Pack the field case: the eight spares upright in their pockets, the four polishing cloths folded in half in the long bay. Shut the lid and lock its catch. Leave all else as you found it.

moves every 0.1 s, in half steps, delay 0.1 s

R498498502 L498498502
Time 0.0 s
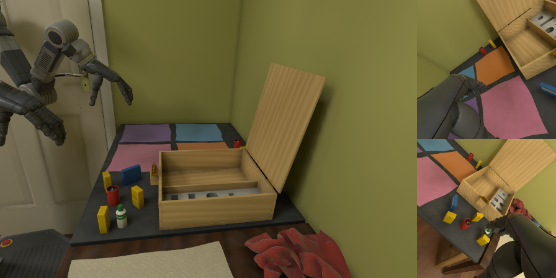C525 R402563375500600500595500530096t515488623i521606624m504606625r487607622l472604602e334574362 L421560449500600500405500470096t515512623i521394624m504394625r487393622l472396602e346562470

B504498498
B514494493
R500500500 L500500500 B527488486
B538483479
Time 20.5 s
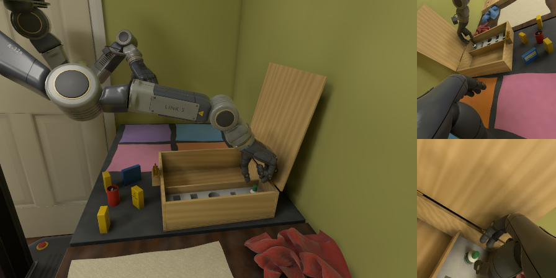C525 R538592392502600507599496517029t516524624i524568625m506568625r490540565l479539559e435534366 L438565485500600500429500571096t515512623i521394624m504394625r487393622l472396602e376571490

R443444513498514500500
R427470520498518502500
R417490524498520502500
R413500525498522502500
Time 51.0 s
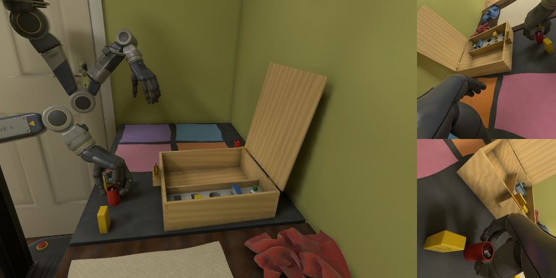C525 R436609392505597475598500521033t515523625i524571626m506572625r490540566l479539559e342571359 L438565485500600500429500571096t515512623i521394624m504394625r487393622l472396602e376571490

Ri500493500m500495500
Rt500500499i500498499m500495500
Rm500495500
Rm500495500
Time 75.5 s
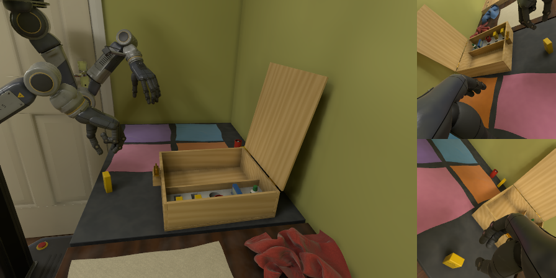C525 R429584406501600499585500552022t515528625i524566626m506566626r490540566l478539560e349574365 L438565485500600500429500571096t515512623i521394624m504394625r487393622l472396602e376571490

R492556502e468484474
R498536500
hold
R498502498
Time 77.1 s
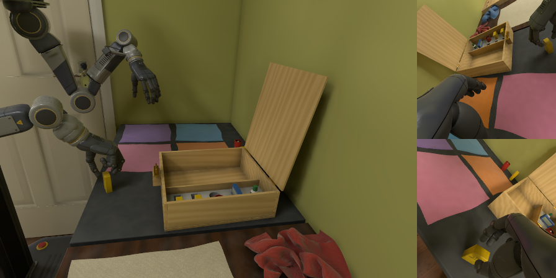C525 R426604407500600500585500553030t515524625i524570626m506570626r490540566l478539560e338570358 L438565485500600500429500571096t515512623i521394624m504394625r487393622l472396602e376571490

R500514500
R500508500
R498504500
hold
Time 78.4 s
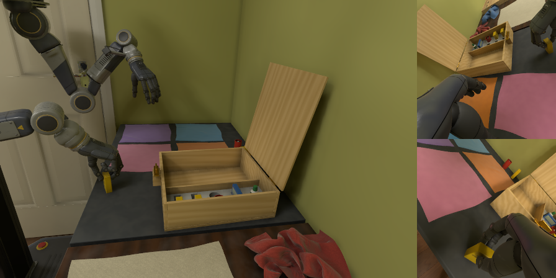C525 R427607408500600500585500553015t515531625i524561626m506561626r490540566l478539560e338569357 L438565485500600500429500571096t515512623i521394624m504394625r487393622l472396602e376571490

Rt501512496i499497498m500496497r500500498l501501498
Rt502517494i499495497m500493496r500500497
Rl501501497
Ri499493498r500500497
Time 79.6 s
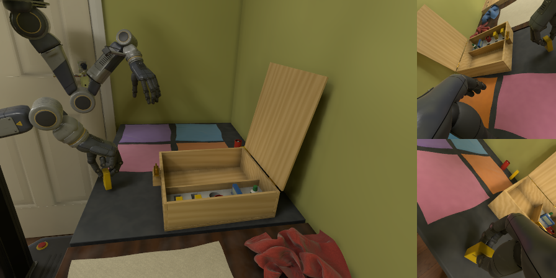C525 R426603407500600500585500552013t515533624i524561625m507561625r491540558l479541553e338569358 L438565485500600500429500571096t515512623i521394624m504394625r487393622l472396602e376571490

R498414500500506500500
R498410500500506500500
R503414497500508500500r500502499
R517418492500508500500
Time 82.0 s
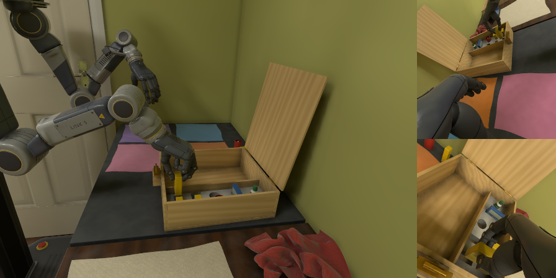C525 R484592387500600500598500521013t515533624i524561625m507561625r490542556l478542551e389574380 L438565485500600500429500571096t515512623i521394624m504394625r487393622l472396602e376571490

hold
R496504501
R496510501
R498516498502500498500
R498520498502502498500
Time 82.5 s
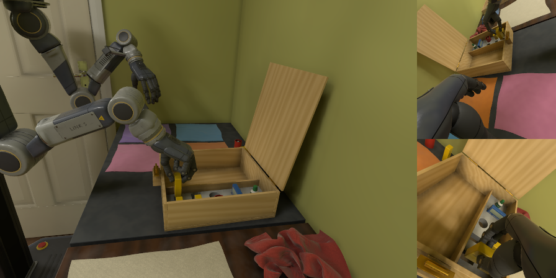C525 R483594388500600500598500521013t515533624i524561625m507561625r490542556l478542551e388574380 L438565485500600500429500571096t515512623i521394624m504394625r487393622l472396602e376571490

R498518498
R498512500
hold
R498500500t502514496i499492498m499493498r500501499
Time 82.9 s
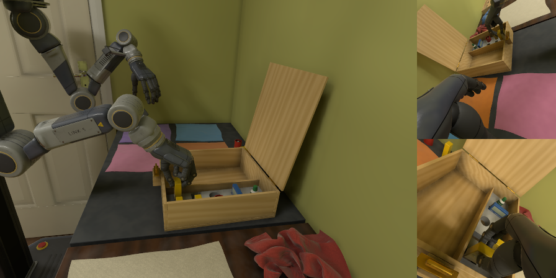C525 R483597387501600501598499520013t515533624i524561625m507561625r490542556l478542551e386575379 L438565485500600500429500571096t515512623i521394624m504394625r487393622l472396602e376571490

hold
hold
R500500498
R500502498
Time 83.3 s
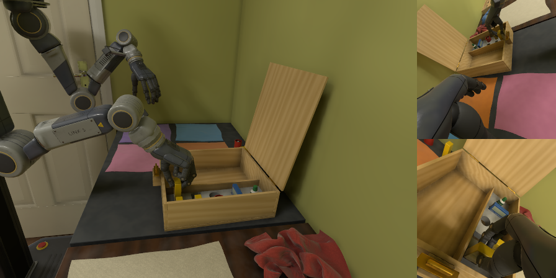C525 R483597388501600501598499520013t515533625i524561626m506561626r490543556l478542551e386575379 L438565485500600500429500571096t515512623i521394624m504394625r487393622l472396602e376571490

R500504500
R498506500
R498506500
R498504500
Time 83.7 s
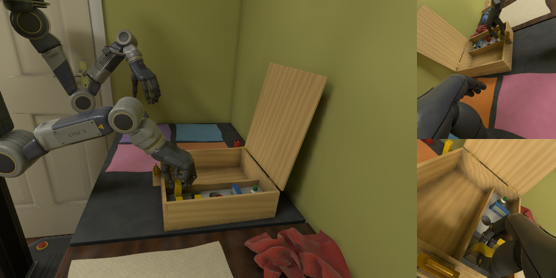C525 R484599387501600501598499520013t515533625i524561626m506561626r490543556l478542551e386575379 L438565485500600500429500571096t515512623i521394624m504394625r487393622l472396602e376571490

hold
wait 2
R498500498
R498502498
R498504498
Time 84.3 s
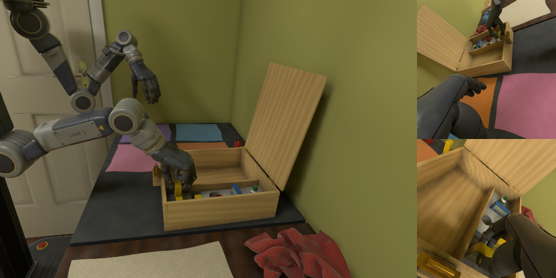C525 R484599388501600501598499520013t515533625i524561626m506561626r490543556l478542551e386575379 L438565485500600500429500571096t515512623i521394624m504394625r487393622l472396602e376571490

R498504500
hold
hold
hold
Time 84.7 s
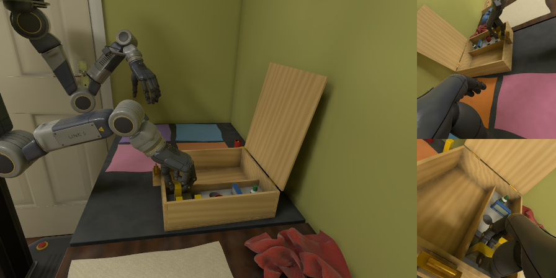C525 R484600388501600501598499520013t515533625i524561626m506561626r490543556l478542551e385575379 L438565485500600500429500571096t515512623i521394624m504394625r487393622l472396602e376571490

Rt501508498i499496499m500497499
Rt501500500i500499500m500499500
Rt500498500i500502500m500502500
Rt500497500i500503500m500503500
Rt500497500i500504500m500504500
Rm500503500
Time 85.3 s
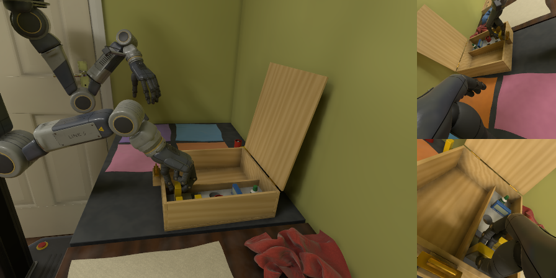C525 R484600388501600501598499520017t516530625i524563626m507563626r490543556l478542551e385575379 L438565485500600500429500571096t515512623i521394624m504394625r487393622l472396602e376571490

Rr500498504l501498502
Rr500499504l500499503
Ri499500499m500500499r500497504l501498506
Rr500498503
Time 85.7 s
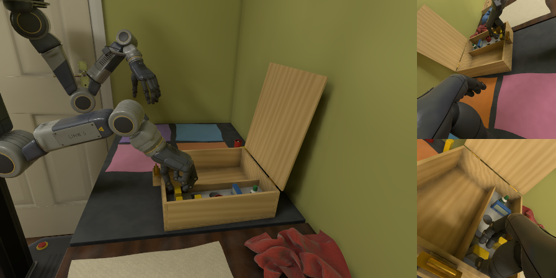C525 R484600388501600501598499520022t516528625i525566626m507566626r490541559l479540553e385575379 L438565485500600500429500571096t515512623i521394624m504394625r487393622l472396602e376571490

Rr500499503l500499503
Rr500500502
hold
Rr500501501
hold
R498490498
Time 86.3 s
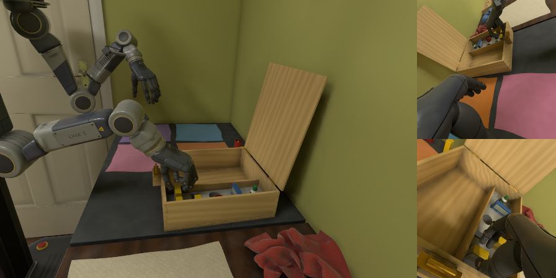C525 R484600388501600501598499520022t516528625i524566625m507566625r490540563l478539557e385575379 L438565485500600500429500571096t515512623i521394624m504394625r487393622l472396602e376571490

R498472498r500500501
R498450500l501500501
R498430500r500500502
R495420497l500500502
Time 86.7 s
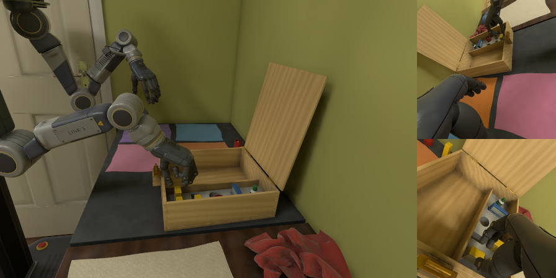C525 R484594388501600501598499520022t516528625i524566625m507566625r490541564l478539557e387574379 L438565485500600500429500571096t515512623i521394624m504394625r487393622l472396602e376571490

R488420492500498500500r500500502
R474434483500490500500l500500501
R455452471500480500500
R442466462500472500500
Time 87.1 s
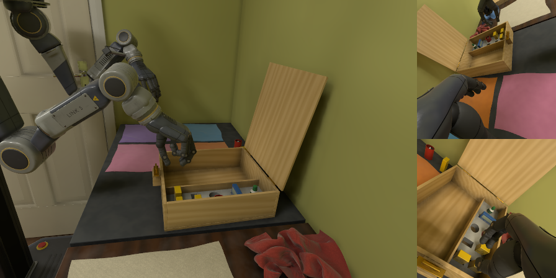C525 R481578386501600501597499523022t516528625i524566625m507566625r490541566l478539559e393572380 L438565485500600500429500571096t515512623i521394624m504394625r487393622l472396602e376571490

R435476457500470502500
R433480455500470502500
R432480454500470502500
R432480454500470500500
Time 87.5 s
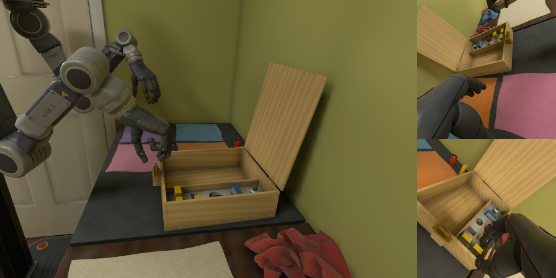C525 R467572377501600501590499543022t516528625i524566625m507566625r490541566l479539559e391573377 L438565485500600500429500571096t515512623i521394624m504394625r487393622l472396602e376571490

R433480455500470500500
R442482460498474500500e504498470
R459486470498482502500e492500444
R471492480500486502500e481500431
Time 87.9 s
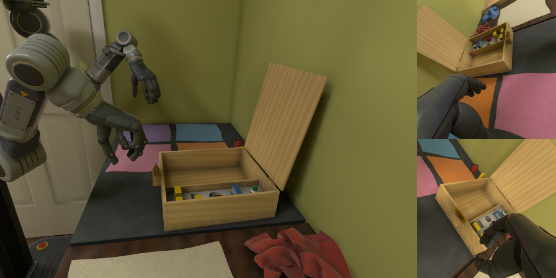C525 R454568368502600500579499562022t516528625i524566625m507566625r490541566l479539559e391574372 L438565485500600500429500571096t515512623i521394624m504394625r487393622l472396602e376571490

R474494483500488502500e475498434
R474492483500490502500e477496442
R469490482500488500500e475494442
R462490478500484500500e467490434
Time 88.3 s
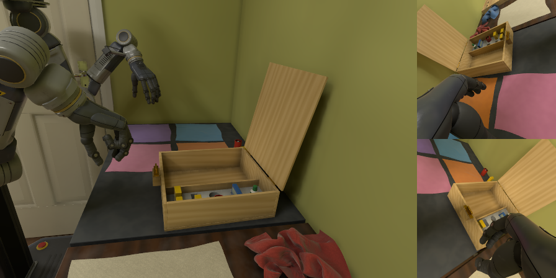C525 R448566363500600500572500569022t516528625i524566625m507566625r490541566l479539559e386573358 L438565485500600500429500571096t515512623i521394624m504394625r487393622l472396602e376571490

R457488471500482502500e461484427
R454486469500482502500e460480431
R459488472500482500500e463480443
R467490479500486500500e470484457
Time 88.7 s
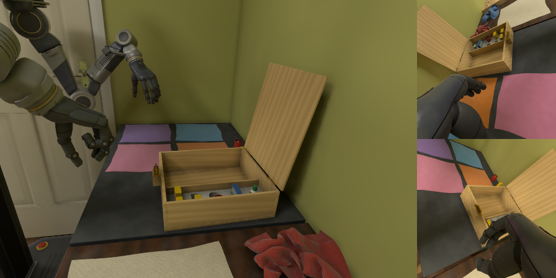C525 R439563358500600500563500578022t516528625i524566625m507566625r490541566l479539559e378570344 L438565485500600500429500571096t515512623i521394624m504394625r487393622l472396602e376571490

R481494490e485490477
hold
hold
hold
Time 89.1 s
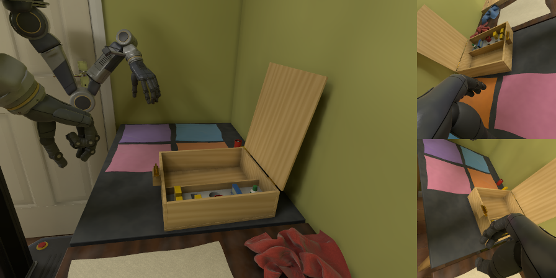C525 R435562355500600500558500582022t516528625i524566625m507566625r490541566l479539559e374568338 L438565485500600500429500571096t515512623i521394624m504394625r487393622l472396602e376571490

B502500498
B510501488
B523502472
B535503456
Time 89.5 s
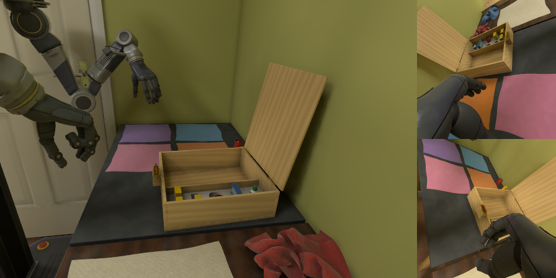C525 R435562354500600500559500581022t516528625i524566625m507566625r490541566l479539559e374568338 L439564484500600500430500572096t515512623i521394624m504394625r487393622l472396602e378571490

B544503446
B547503443
B545503446
B536502455
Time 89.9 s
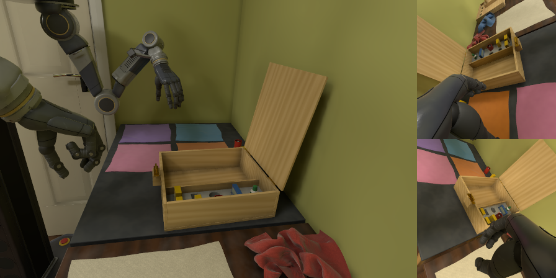C525 R442562344500600500571500571022t516528625i524566625m507566625r490541566l479539559e378568337 L466565472500600500442500581096t515512623i521394624m504394625r487393622l472396602e406571487

B524502469
B510501486
hold
hold
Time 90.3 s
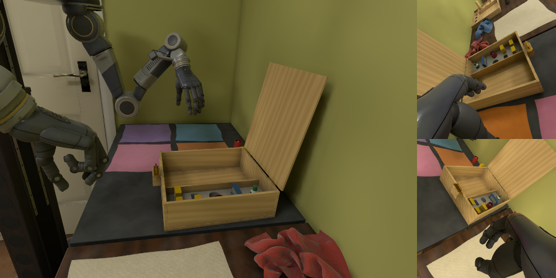C525 R445563336500600500577500563022t516528625i524566625m507566625r490541566l479539559e381568337 L482565461499600500451500587096t515512623i521394624m504394625r487393622l472396602e423571483

hold
hold
hold
hold
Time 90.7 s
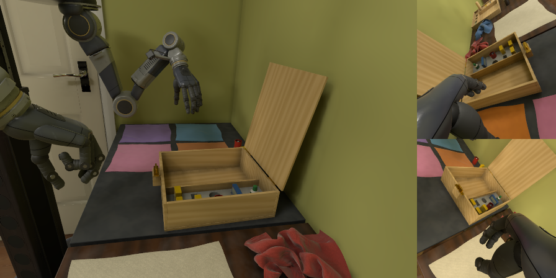C525 R444562337500600500577500564022t516528625i524566625m507566625r490541566l479539559e381568336 L481565462500600500450500587096t515512623i521394624m504394625r487393622l472396602e423571483

hold
hold
hold
hold
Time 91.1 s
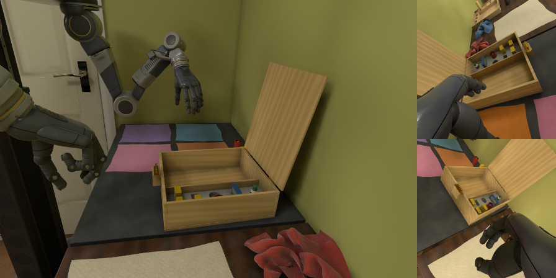C525 R444562337500600500577500564022t516528625i524566625m507566625r490541566l479539559e381568337 L481565462500600500450500587096t515512623i521394624m504394625r487393622l472396602e423571483

R500508500e502508499 L500508500e500508500
R498524501e502524499 L498524501e500524500
R496538502e500538500 L496540502e500538500
R498544501e499544503 L498544501e500544500
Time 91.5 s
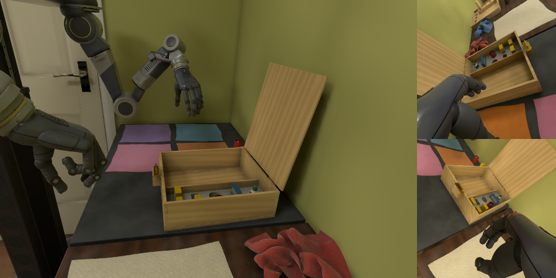C525 R445565337500600500577500564022t516528625i524566625m507566625r490541566l479539559e381571337 L481567462500600500450500587096t515512623i521394624m504394625r487393622l472396602e422574483

R499542503e500542500 L498542501e500542500
R499534503e502536495 L498534501e505538502
R498518501e503522494 L498516501e507522501
L498502501
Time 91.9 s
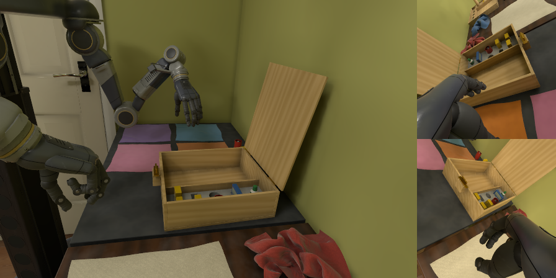C525 R445574337500600500577500563022t516528625i524566625m507566625r490541566l479539559e381580337 L481577462500600500450500587096t515512623i521394624m504394625r487393622l472396602e422583483

hold
hold
hold
R498498501
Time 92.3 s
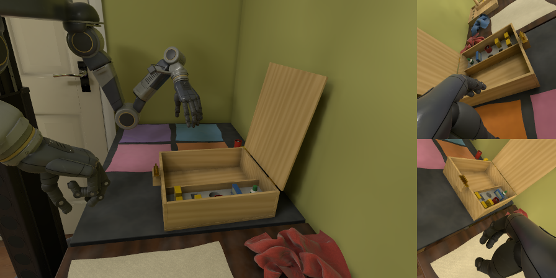C525 R445575337500600500577500564022t516528625i524566625m507566625r490541566l479539559e381581337 L481577462500600500450500587096t515512623i521394624m504394625r487393622l472396602e423584483

hold
Li501500500r500513502l500503502
Li502500500m501500500r501546492l502524507
Lm502500500r502561468l506556494
Li502500500r502551450l507562465
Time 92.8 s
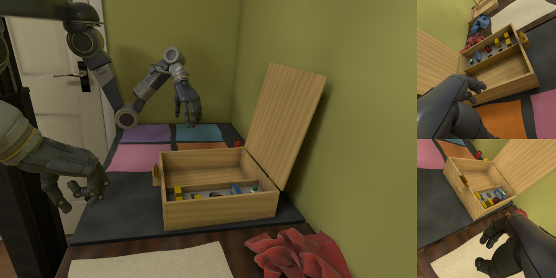C525 R445575337500600500577500564022t516528625i524566625m507566625r490541566l479539559e381581336 L481577462500600500450500587096t515512623i522395624m504394625r488424620l473410608e423584483

Lr501521455l504540454
Lr501505474l502511463
Ll501500487
Lt500499501i500503501m500502500r501501496l501498494
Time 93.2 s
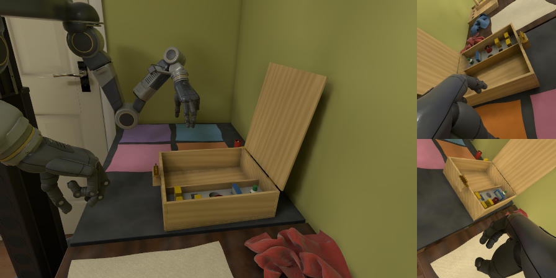C525 R445575337500600500577500564022t516528625i524566625m507566625r490541566l479539559e381581336 L481577462500600500450500587096t515512623i524395624m506394625r490459569l478462563e423584483

L511502503501502497500t500490501i500513501m500510500
L525506505502502495500t500489501i500515501m500512500r500500499l500499498
L545510508503504494500t500485501i500512500m500512500
L562514510504506491500t500487500i500510499m500512500
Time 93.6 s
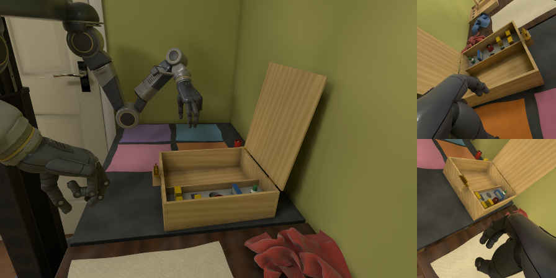C525 R445575337500600500577500564022t516528625i524566625m507566625r490541566l479539559e381581336 L485578462502600501451500587082t515503624i524408626m506404625r490460566l479461560e424583483

L569516511505506488500t500487500i500511500m500512500
L571516510506506486500t500487500i500512500m500512500
L571514510506506486500t500488500i500512500m500512500
L571514510507506487500t500490500i500512500m500512500
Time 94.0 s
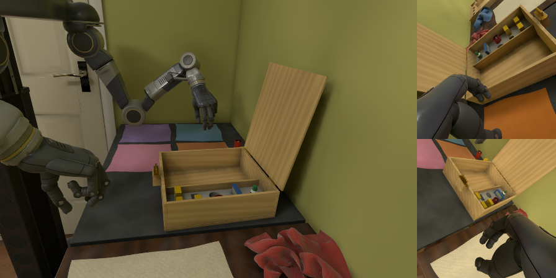C525 R445575337500600500577500564022t516528625i524566625m507566625r490541566l479539559e381581336 L501582465510599505456500590052t515487624i524421625m506418625r490460566l479461560e429580485

L571516510505506488500t500491500i500505500m500511500
L571516510504506486500t500498500i500504500m500505500
L572516512506506486500t500497500i500502500m500504500
L571516510506506486500t500500499i500502500m500501500
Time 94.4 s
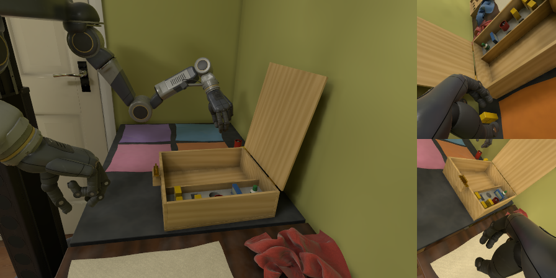C525 R445575337500600500577500564022t516528625i524566625m507566625r490541566l479539559e381581336 L518586467519598508460500592034t515478624i524430625m506430625r490460566l479461560e436576486

L559512510505506488500t501489498i499506499m500506498r500499498l500500499
L544508506503504492500t500499500i500501500m500501500r500499500l501500500
L524504503502502495500t500491499i499505499m500505499r500500499l500500499
Lt499503501i500497500m501498501r500500501l500500501
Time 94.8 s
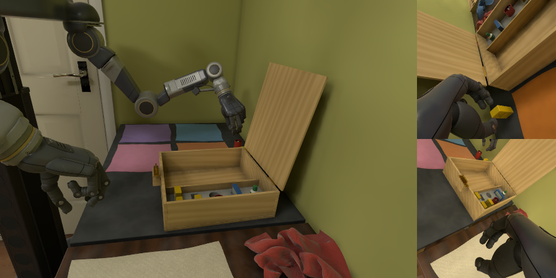C525 R445575337500600500577500564022t516528625i524566625m507566625r490541566l479539559e381581336 L530588469526596510464500593025t516473624i523434625m506433625r490459565l479461559e442571487

hold
hold
L504506500m500498500
L511514499
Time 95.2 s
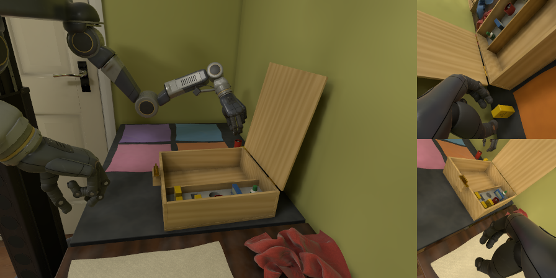C525 R445575337500600500577500564022t516528625i524566625m507566625r490541566l479539559e381581336 L531588469527596511464500593028t515475624i523431625m507432625r490460566l478461560e442571487

L516522496499500498500
L521526493
L522528491
L522528491
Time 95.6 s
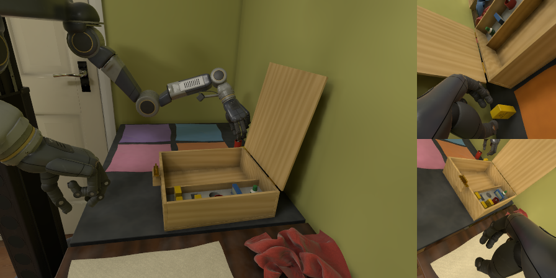C525 R445575337500600500577500564022t516528625i524566625m507566625r490541566l479539559e381581336 L535594467527596510464500593029t515475624i523431625m507431625r490460566l478461560e443570486

L521530493
L520532494
L514534497
L511534499
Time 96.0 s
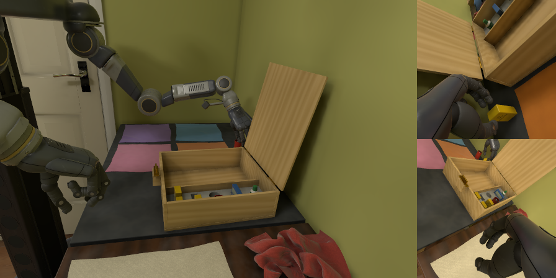C525 R445575337500600500577500564022t516528625i524566625m507566625r490541566l479539559e381581336 L540601466527596510464500593029t515475624i523431625m507431625r490460566l478461560e446569485

L506530499
L503520501
L498510501
L498502501
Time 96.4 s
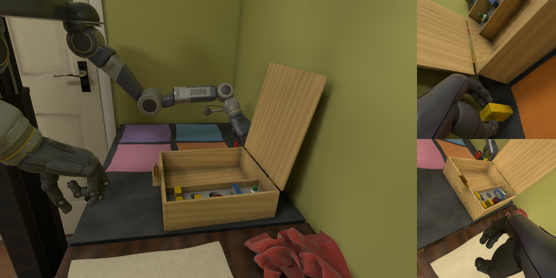C525 R445575337500600500577500564022t516528625i524566625m507566625r490541566l479539559e381581336 L542607466527596510464500593029t515475624i523431625m507431625r490460566l478461560e446568485

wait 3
Lt500496500i500503500m500504500
Lt500495500m500505500
Lt500495500i500503500
Lt500496500i500504500m500505500
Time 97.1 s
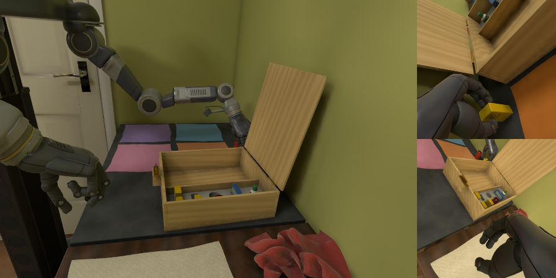C525 R445575337500600500577500564022t516528625i524566625m507566625r490541566l479539559e381581336 L542607465528596510464500593024t515472624i523433625m506434625r490460566l478461560e446568485

Lt500496500m500505500
Lt500496500i500504500m500505500
Lt500501500i500504500m499500500
Lm500499500
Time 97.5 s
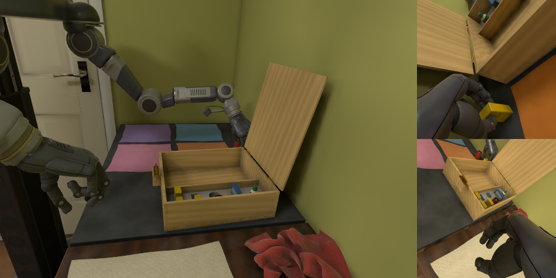C525 R445575337500600500577500564022t516528625i524566625m507566625r490541566l479539559e381581336 L542607465528596510464500593016t515469625i523437625m507438626r490460566l478461560e446568485

Lt500495499i500500499m500503499l500500499
Lt501488497i500501499m500506498r500500498l500500498
Lt502483495i499503498m500508497r500500497l501500497
Li499506499
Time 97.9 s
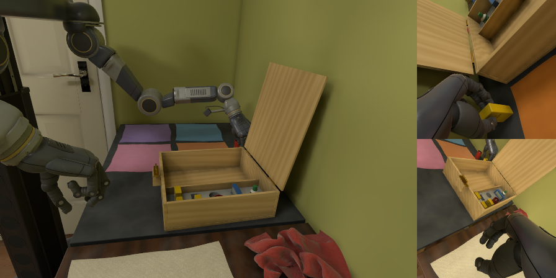C525 R445575337500600500577500564022t516528625i524566625m507566625r490541566l479539559e381581336 L542607465528596510464500593015t515468624i524438625m506439625r490460566l478461559e446568485

Lr500500497l501499497
Lt501487496m499508497r500500497
Li499506498l501500498
Lt500487496r500500497l500500498
